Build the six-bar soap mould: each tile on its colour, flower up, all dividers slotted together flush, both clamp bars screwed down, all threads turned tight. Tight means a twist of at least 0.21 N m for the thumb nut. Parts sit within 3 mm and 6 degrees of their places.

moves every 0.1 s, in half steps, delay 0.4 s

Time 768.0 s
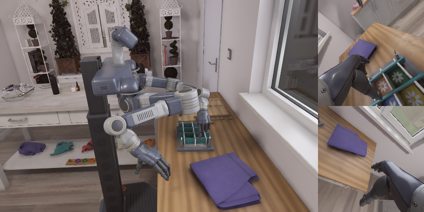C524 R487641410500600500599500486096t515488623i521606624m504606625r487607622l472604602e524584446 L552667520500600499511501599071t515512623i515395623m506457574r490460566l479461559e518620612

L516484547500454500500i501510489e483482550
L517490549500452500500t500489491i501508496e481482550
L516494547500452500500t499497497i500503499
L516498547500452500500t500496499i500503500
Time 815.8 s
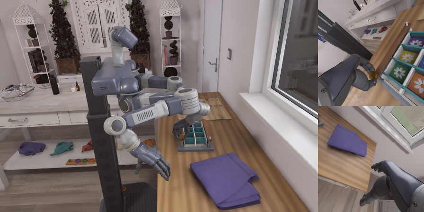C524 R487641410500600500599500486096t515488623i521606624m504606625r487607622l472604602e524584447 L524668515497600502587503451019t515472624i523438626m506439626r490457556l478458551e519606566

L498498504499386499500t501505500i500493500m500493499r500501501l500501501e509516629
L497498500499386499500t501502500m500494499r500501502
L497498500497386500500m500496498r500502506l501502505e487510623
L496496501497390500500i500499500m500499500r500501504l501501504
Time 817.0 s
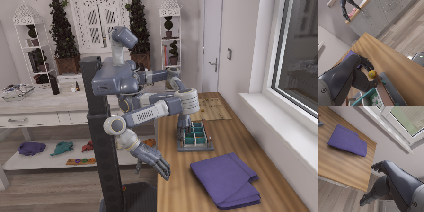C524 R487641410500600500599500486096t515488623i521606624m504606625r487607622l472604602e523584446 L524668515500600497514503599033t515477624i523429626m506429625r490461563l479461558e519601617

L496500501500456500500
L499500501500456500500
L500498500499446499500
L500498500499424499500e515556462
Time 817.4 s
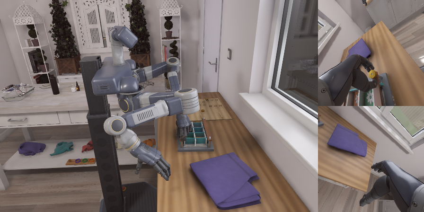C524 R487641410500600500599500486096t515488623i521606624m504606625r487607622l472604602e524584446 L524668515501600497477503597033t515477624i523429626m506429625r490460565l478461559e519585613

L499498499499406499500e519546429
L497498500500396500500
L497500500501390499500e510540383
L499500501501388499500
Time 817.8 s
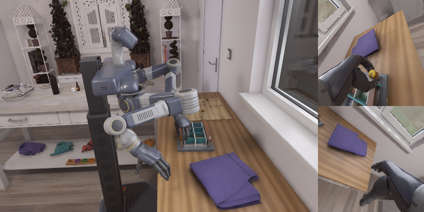C524 R487641410500600500599500486096t515488623i521606624m504606625r487607622l472604602e524585447 L524668515502600498444503583033t515477624i523429626m506429625r490460566l478461559e520590611

L499500501501386499500e490528385
L496502504503386500500e483482386
L494500503503398500500e481452401
L496496501500440500500e484462444
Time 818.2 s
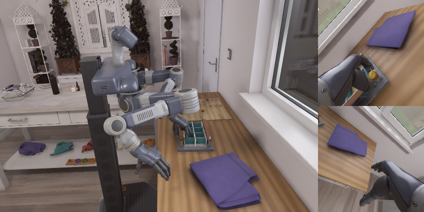C524 R487641410500600500599500486096t515488623i521606624m504606625r487607622l472604602e524584446 L524668515504600499402504521033t515477624i523429626m506429625r490460566l478461559e524600592

L497496500500480500500
hold
hold
L499500501500504500500t500496500i500507499m500505500
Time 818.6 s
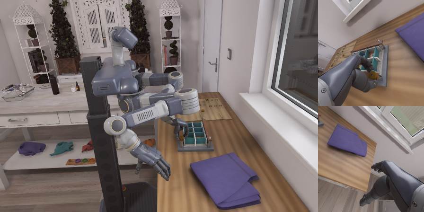C524 R487641410500600500599500486096t515488623i521606624m504606625r487607622l472604602e524584447 L524669515504600503418505443033t515477624i523429626m506429625r490460566l478461559e520599569

L497500500500510500500e499482499
L496498501499522501500t500496500m500505500e500464506
L497498503499534501500t500501500i500504500m500505500
L498498504500550500500t500495499i500501500m500502499
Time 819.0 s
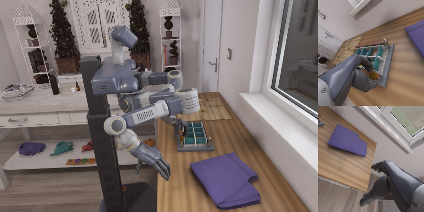C524 R487641411500600500599500486096t515488623i521606624m504606625r487607622l472604602e524584446 L524668515503600503424505435033t515477624i523429626m506429625r490460566l478461559e520597567

L500500503500568500500t501484496i499506498m500506497r500500498l501500498
L499498501500584500500t502476492i499510496m499509495r500500497
L499498501499594499500t502476492i499512496m499509496l501500497e510468585
L500498503497598500500t502474490i498514495m499510496r500500497
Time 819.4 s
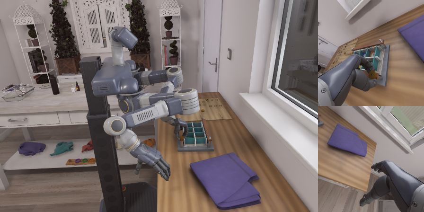C524 R487641410500600500599500486096t515488623i521606624m504606625r487607622l472604602e524585447 L524668515503600502414504449024t515474624i523435625m506435625r490460566l478461559e520592569

L500496503499592499500t503471488i498516494m500511495r500500497l501500498e498470596
L499496501499558499500t503470488m500511495l500500498
Lt503469487i497519493m500513494r500500497l500500498
Ll500500498
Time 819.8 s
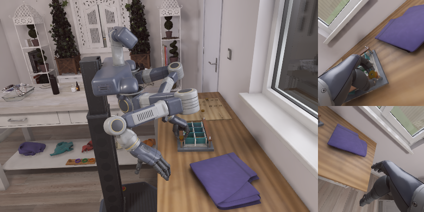C524 R487641410500600500599500486096t515488623i521606624m504606625r487607622l472604602e524584447 L524668515504600500401504517018t515471624i524436625m505438623r490460563l479461557e523585589

L497496500500500500500
Li498518494m500513495r500499498l500499498
Lt503470488
hold
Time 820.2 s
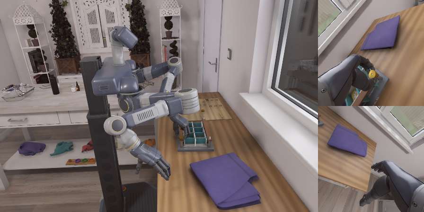C524 R487641410500600500599500486096t515488623i521606624m504606625r487607622l472604602e524584446 L524668515504600498413504550018t515470623i524436625m506439623r490460560l479460555e522583596

L497498500t503472489i497517494m499512495r500499499l500499499
Lt503476491i497515495m499510496l500499499e503512506
Lt503478492i497513495m499509496e505538517
Lt503479493i497513496m500508497r499499499e506558524
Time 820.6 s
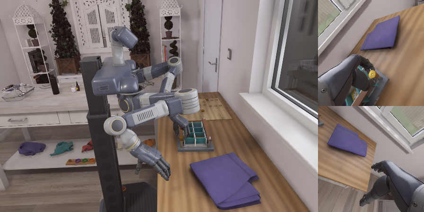C524 R487641410500600500599500486096t515488623i521606624m504606625r487607622l472604602e524584446 L524668515504600498413504550018t515470624i525437625m506439624r490459558l478460552e522583596

L499498501t503480494e504568529
Lr499499499e502568523
Li498512496r500499499e498560518
Lm500507497
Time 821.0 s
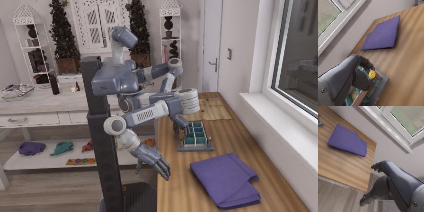C524 R487641410500600500599500486096t515488623i521606624m504606625r487607622l472604602e524584446 L524668515504600498413504550018t514470624i524437625m506438624r490459557l478459551e522587598

hold
hold
L499498501500488500500t502489497i499506498m500504498
L497498500499472499500t501500500i500501500m500501500
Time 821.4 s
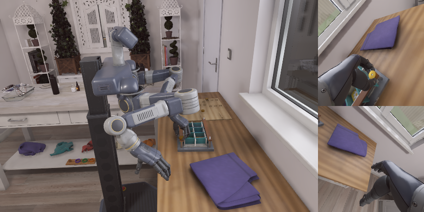C524 R487641410500600500599500486096t515488623i521606624m504606625r487607622l472604602e524584446 L524668515504600498413504550018t514471624i524437625m506439624r490458556l478458551e523601603

L497498500499450499500t500502500i500498500m500499500
L497498500500430500500t500502500i500497500m500497500e502530425
L497500500500418500500t501503500i500496500m500496500e498528415
L497500500500416500500t501504500i500495500m500494500r500501502l500501501e493522415
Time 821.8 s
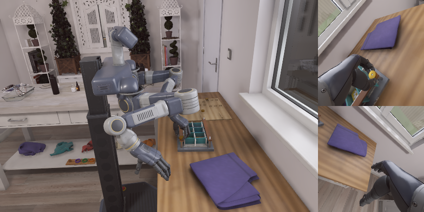C524 R487641410500600500599500486096t515488623i521606624m504606625r487607622l472604602e524584446 L524668515504600498410504544019t514471624i524437625m506438624r490457556l478458551e523603600

L497500503500418500500t501503500r500503503l500501504e490492415
L497498503500424500500t501501500r500502506l500501503e491462425
L499496501500452500500m500498501r500501504l501501505
Lr500500503
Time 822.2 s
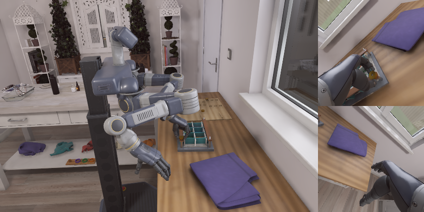C524 R487641410500600500599500486096t515488623i521606624m504606625r487607622l472604602e524584446 L524668515504600499400504500025t514475624i524434625m506435625r490457556l478458551e523608587

Lr500500502l500500503
Lr500500502l500500502
Lr500500502
Lr500500502
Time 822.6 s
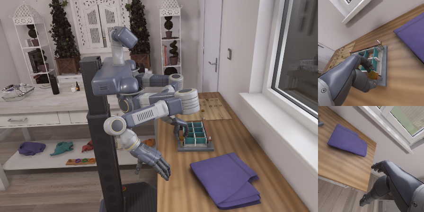C524 R487641410500600500599500486096t515488623i521606624m504606625r487607622l472604602e524584447 L524668515504600502413504451032t515477624i524430625m506430625r490460561l478460555e521604573

L497498500501502499500t500495500i500505500m500506500r500500503l501501501e499488493
L499498501501506499500r500500502e501478499
L499498501500514500500t500495500i500505500m500506500e501474501
L499498501500526500500t500499500i500501500m500501500e505472514
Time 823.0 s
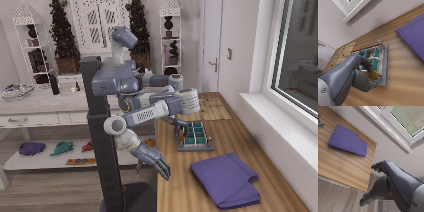C524 R487641410500600500599500486096t515488623i521606624m504606625r487607622l472604602e524584447 L524668515504600502413504450032t515477624i524430625m506430626r490460564l478460558e521605573

L498500504500542500500t501491498i499503499m500504498r500500499l500500499
L500500503500560500500t501481494i499508497m500508496r500500497l500500498e508476544
L499498501500578500500t501485496i499507498m500507497l501500497
L499498501500598500500t501483494i499508497m500507497r500500497
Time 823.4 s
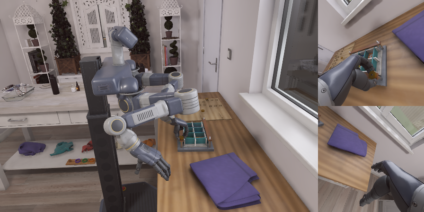C524 R487641410500600500599500486096t515488623i521606624m504606625r487607622l472604602e524584447 L524668515504600502408505460023t515473625i524435626m506435626r490460566l479461559e522599574

L500498503500610500500t501480493i499510497m500508497r500500497l501499497
L499498501499614501500t501476491i499511496m500510496r500500497e489466618
L499496501499602501500t502474490i498513496m500511495r500500497l500500498
L499496501497582500500t502471488i497515495m499513494r500500497l500500498e482454554
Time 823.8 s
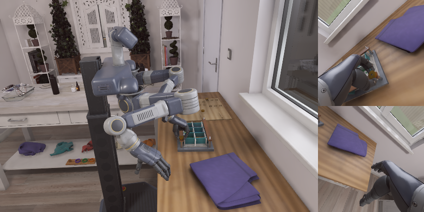C524 R487641410500600500599500486096t515488623i521606624m504606625r487607622l472604602e524584447 L524668515504600500402504518020t516471624i523436625m506437624r490460563l479461557e524594589

L497498500499568501500t502470488i497516495l500500498
L496498501500562500500r500499498l500499498
L499498501499552501500t502471488
L500496500497538500500t501473488r500499499l500499499
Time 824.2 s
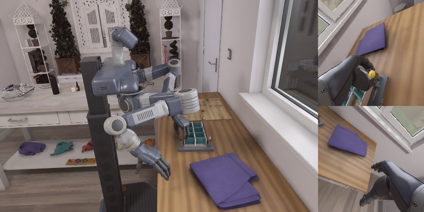C524 R487641411500600500599500486096t515488623i521606624m504606625r487607622l472604602e524584446 L524668515502600497441504580018t516470623i524436625m506437624r490460559l479461554e521585608

L500496500499532499500t501474490i498515495m501512495r500499499l500499499e503524519
L500498500499532499500t500475490i498514495m501511495
L499498499500532500500t500476491m501510496r499499499l500499499e509594546
L497496500500532500500t499477491i498512495r499499499
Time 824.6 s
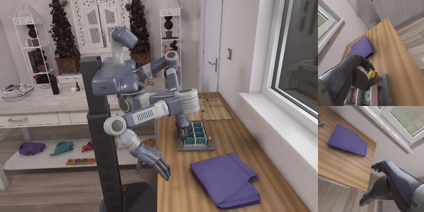C524 R487641410500600500599500486096t515488623i521606624m504606625r487607622l472604602e523584446 L524668515500600497473503596018t517469624i524436625m505438624r490459558l479460552e518575607

L497496500500532500500t499478492i498512496m500509496e502588523
L499496499500550500500t499479492r500498499e498618513
L499498501500572500500t500478492
L499498501500586500500
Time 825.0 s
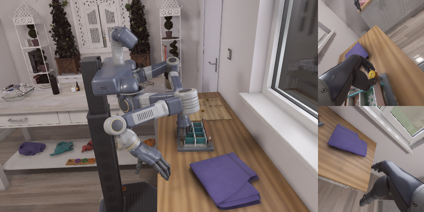C524 R487641411500600500599500486096t515488623i521606624m504606625r487607622l472604602e524584446 L524668515500600496496504600018t516470624i524436625m506437624r490458557l478458551e519586613

L497498500500600500500t500477492m500510496
L497498500500610500500t500476491i497513496m500511496e518514392
L497498500500616500500i497513495m500511495
L497498500500616500500e505476363
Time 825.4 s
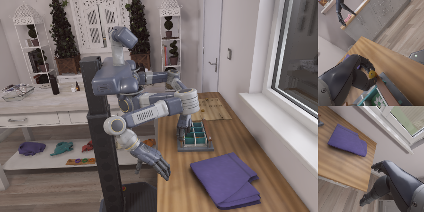C524 R487641411500600500599500486096t515488623i521606624m504606625r487607622l472604602e523585446 L524668515498600497539503592018t516470623i524436625m506437625r490457556l478458551e519607615

L496498501501614499500
L496496501501614499500t500475490i498514495e480470374
L496496501501616499500t501473489m500511495
L496496501501606499500e470464408
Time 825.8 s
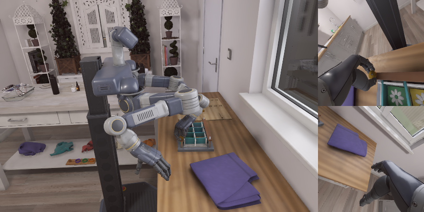C524 R487641410500600500599500486096t515488623i521606624m504606625r487607622l472604602e524585446 L524669515496600498594504533018t516470624i524436625m506437625r490457556l478458551e523612593

L497496503501562499500
L497496503501520499500
L497496503501504499500
hold
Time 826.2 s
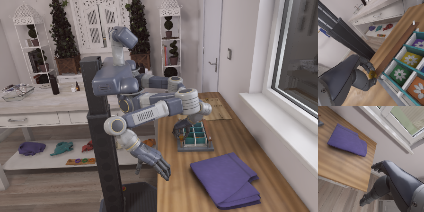C524 R487641410500600500599500486096t515488623i521606624m504606625r487607622l472604602e524584446 L524669514496600502587504451018t516470624i524437625m506438624r490457556l478458551e519606567

L497496503503498497500t500481493i498510497m500508497
L496494504502488496500t500494498i499503499m500502499
L497494506500470497500t500501500i500499500m500499500
L497494506500434497500t500502500i500498500m500498500e517504552
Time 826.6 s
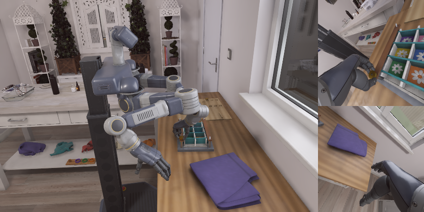C524 R487641410500600500599500486096t515488623i521606624m504606625r487607622l472604602e524584446 L524669514496600502577505436018t516470624i524436625m506437624r490457556l478458551e517603561

L498496504500402497500t501502500i500496500m500497500
L500498506499388499500t501502500i500496500m500496500e526512612
L498500504497384500500i500498500
L498498504499384499500t500502500i500499500m500497500r500501502l500501501e508510628
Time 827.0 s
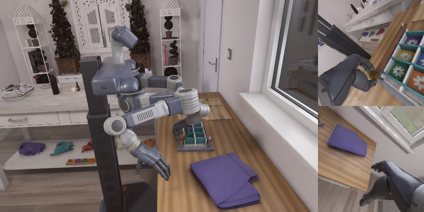C524 R487641410500600500599500486096t515488623i521606624m504606625r487607622l472604602e524584446 L524668515497600502591504459023t514474624i524435625m506436625r490457556l478458551e519604567

L499498501499386499500i500499500e495496629
L499500501497386500500m500498500r500502506l501502505
L497500503497390500500i499498501r500501503l501501504e483474600
L497498503496406498500m500499501r500502506l500500505
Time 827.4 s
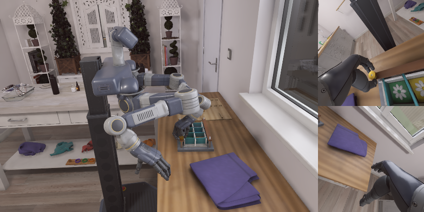C524 R487641411500600500599500486096t515488623i521606624m504606625r487607622l472604602e524584447 L524668515497600499595503532028t515475624i524432625m506433625r490457556l478458551e523606586

L496498501497422497500r500501505l500501504e490432534
L497500500499432499500l501501504e494398497
L499500501497454500500
L497498503r500500501
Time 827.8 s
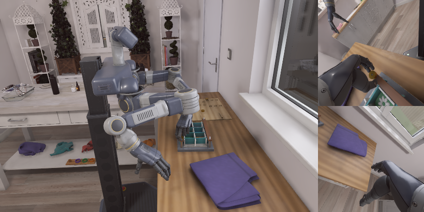C524 R487641410500600500599500486096t515488623i521606624m504606625r487607622l472604602e523584446 L524668515499600498541503591031t515476624i524430625m506430625r490459561l479460555e521603610

hold
L499498501500500500500
hold
Lt500499501i500503500m500503500
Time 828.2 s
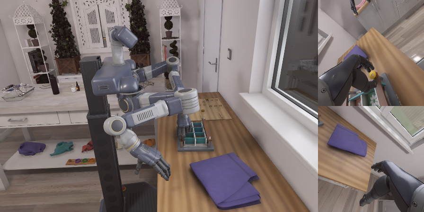C524 R487641410500600500599500486096t515488623i521606624m504606625r487607622l472604602e524584446 L524668515501600496500504600031t515476624i523430626m506430626r490460565l479461559e519585613

L497500503500504500500t500497501i500506500m500506500
L497500503500508500500t500496501i500506500
L499500501500518500500t500495500i500506500m500505500
L499502501500530500500i500502500m500501500
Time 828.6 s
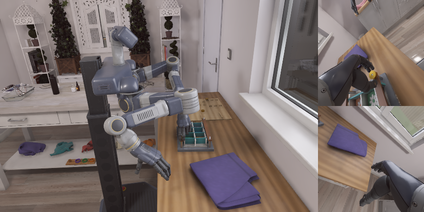C524 R487641411500600500599500486096t515488623i521606624m504606625r487607622l472604602e524584446 L524668515501600496500504600031t515476624i523430626m506430626r490460566l479461559e519585613

L500502503501546501500t500489497i499505498m500505498r500500499l500500499e504568499
L500500503501564501500t501478492i499510496m500510495r500500497l500500498e508566476
L499500501500586500500t501477491i498513495m500512494l501500497
L497500500500604500500t500483495i499511497m500510496r500500497e517538414
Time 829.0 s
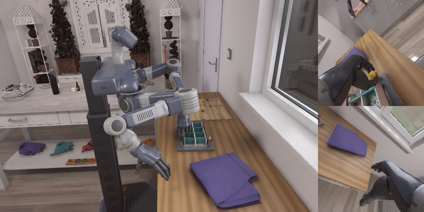C524 R487641410500600500599500486096t515488623i521606624m504606625r487607622l472604602e524584446 L524668515501600496510504599022t516473625i524436626m506435626r490460566l479461560e520589614

L497498500500612500500t500480494i498512497m500512496r500500497l501499497
L497498500500614500500t501479493r500500497e509504370
L497498503500614500500t501477492i498512496m499512495r500500497l500500498
L497498503501616499500i498511496m499511495r500500497l500500498e485490368
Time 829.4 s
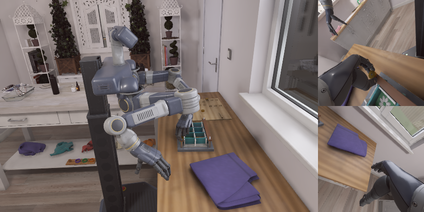C524 R487641410500600500599500486096t515488623i521606624m504606625r487607622l472604602e524584446 L524668515498600497561504579019t516470624i524437625m506436625r490460563l479461557e521604609

L496498501501616499500t501478492i498510496l500500498
L496498501501614499500t500480493i499509497m500509496r500499498l500499498e468482394
L496498501501614499500t500480494e468470408
L496498501501612499500r499499499l500499499e471460429
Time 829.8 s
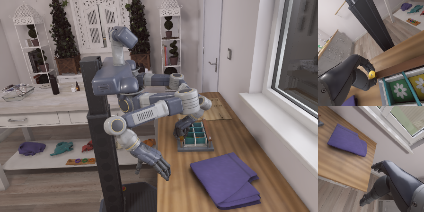C524 R487641410500600500599500486096t515488623i521606624m504606625r487607622l472604602e524584446 L524668515496600499600505505018t516471624i524438625m506437625r490460560l479460554e523606584

L497496503501576499500t499480494r499499499l500499499
L497498503501530499500t499481494i498508498
hold
L497498503500502497500m500508497r500499499
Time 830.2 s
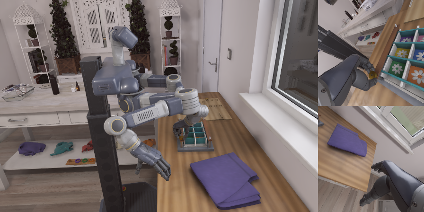C524 R487641410500600500599500486096t515488623i521606624m504606625r487607622l472604602e524584446 L524668515497600503561505421019t516471624i524438625m506437625r490459557l479459552e516599558

Lt499482494
Lt499483495i499508497m500507497r500498499
Lt499485496i499507498m499506498
L497498503500490497500t499494499i499503499m500503499r499500500
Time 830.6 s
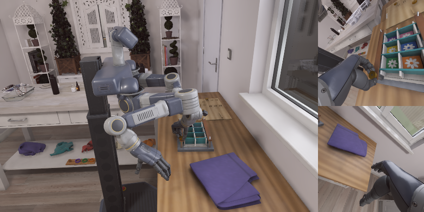C524 R487641410500600500599500486096t515488623i521606624m504606625r487607622l472604602e524584447 L524668515497600504550505414019t516471624i524438625m506437625r490458557l478459551e515598556

L498496504500476497500t500501500i500499500m500499500r500501500
L498498504500448497500t500502500i500498500m500498500
L498498504500418497500t501502500i500497500m500497500e517512539
L500500503499402499500t501503500i500496500m500496500
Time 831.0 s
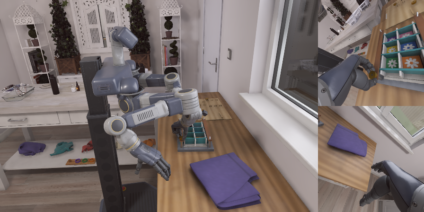C524 R487641410500600500599500486096t515488623i521606624m504606625r487607622l472604602e524584446 L524668515497600504551505414019t516472624i524438625m506437625r490457556l478459551e515598556

L500500503499398499500t500504500i500494500m500495500r500500503l500500502e527514581
L498500504499398499500r500501504l500501503
L498498504499396499500t499501500r500503505l501503504e522504610
L498498504497396500500t499499500r500501506l501502505
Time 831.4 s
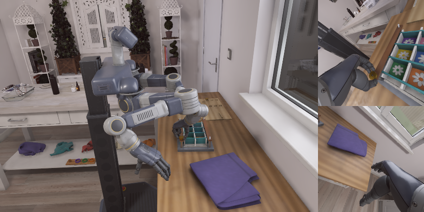C524 R487641410500600500599500486096t515488623i521606624m504606625r487607622l472604602e524584446 L524668515497600502589504455026t516475625i524434626m506433626r490458556l478459551e519601565

L498498504497398500500l500500503e503494619
L497498503499398499500r500499503l500500503
L499500501499398499500r500500502e488474600
L497500503499398499500
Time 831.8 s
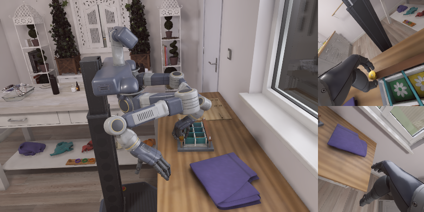C524 R487641410500600500599500486096t515488623i521606624m504606625r487607622l472604602e524584446 L524668515497600499595503531033t516478625i524429626m506430626r490460562l479461556e524603588

L497498503499402499500l501500501e483430559
L496498501496432498500r500500501
Ll500500501
hold
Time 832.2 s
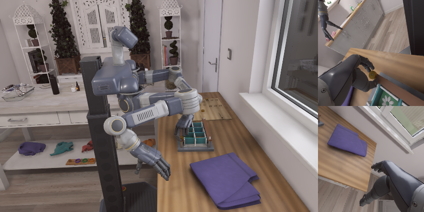C524 R487641410500600500599500486096t515488623i521606624m504606625r487607622l472604602e523584446 L524668515498600498555503584032t515477625i524429626m506430626r490460565l478461559e522600605

L497500503500500500500
hold
Lt500497500i500503500m500502500
L499500501500502500500t500494500i500506500m500506500
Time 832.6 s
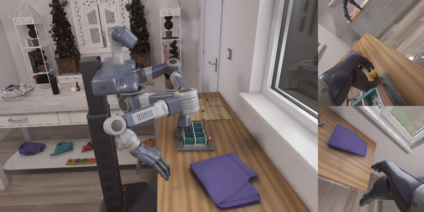C524 R487641410500600500599500486096t515488623i521606624m504606625r487607622l472604602e523584446 L524668515500600496518504598032t515477625i524429626m506430626r490460566l479461559e520589613

L499500501500506500500
L499500501500518500500t500494500i499506500m500506500
L499500501500530500500t500495498i499503499m500502498
L499500501500546500500t501482494i498508497m500508496r500500498l501499498e508542479
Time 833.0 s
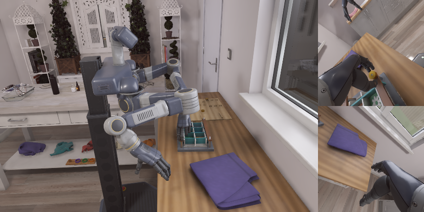C524 R487641410500600500599500486096t515488623i521606624m504606625r487607622l472604602e524584446 L524668515500600496518504598030t515475625i524431626m506431626r490460566l478461560e520589613

L499500501500562500500t502471488i498513495m499513494r500500497
L499498501500580500500t502470488i498514495m499514494l501499497e514540436
L497498500500594500500t502469487i498515495m499515494r500500497
L497498500500602500500t502469487i498517494m500516493r500500497l500500498e511516387
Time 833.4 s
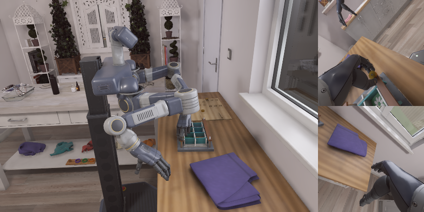C524 R487641411500600500599500486096t515488623i521606624m504606625r487607622l472604602e524584446 L524668515499600496540504592020t516471624i523436625m506435625r490460566l479461559e521596611

L497498500501606499500i498516494r500500497l500500498
L497498500501606499500t501471488i498514495m500514494r500500497l500500498e492498372
L496498501501604499500t501473489i498513496m499513495r500500497l500499498
L496498501501604499500t500475490i498511496m499512495l500499498e474488388
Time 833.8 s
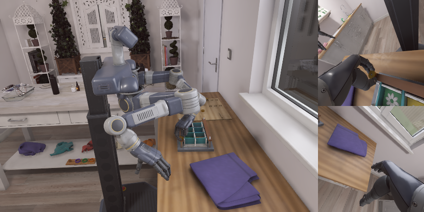C524 R487641410500600500599500486096t515488623i521606624m504606625r487607622l472604602e524584446 L524668515497600497584504555018t516469624i523437625m506436625r490460562l479460557e523603600

L496498501501606499500t500476491i498511497m499511496r500499497l500499498
L496498501501606499500t500477492i498509497m500510496l500499498
L494498503501604499500i499509497l500499498e474478442
L494498503501574499500t499478492m500509496r499499499
